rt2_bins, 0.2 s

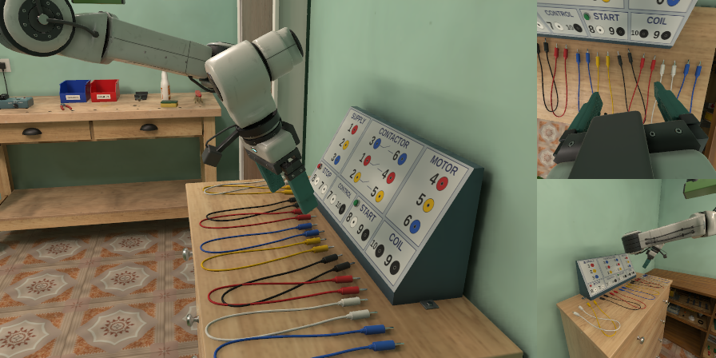R 735 -158 169, 43 14 -89, 29 -96 -1, 94. Base. Camera 544 -862 451, 20 92 -33, 98 -21 1

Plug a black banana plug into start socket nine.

0 132 139 120 128 119 135 0 128 128 128
